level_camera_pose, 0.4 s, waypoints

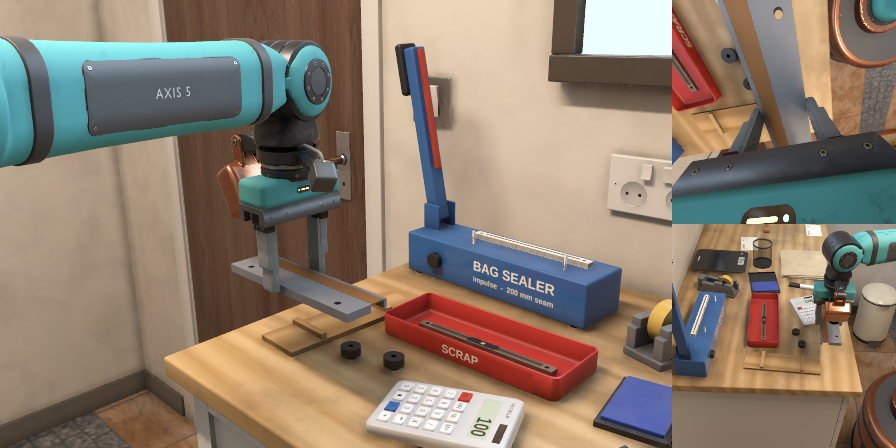R -59 288 749, 0 100 0, -75 0 -66, 57. Base. Camera 417, -1 29 96, 100 4 0
R485572437500600500425500434057 B500500500

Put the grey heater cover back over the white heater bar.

R520570461500600500424500435047
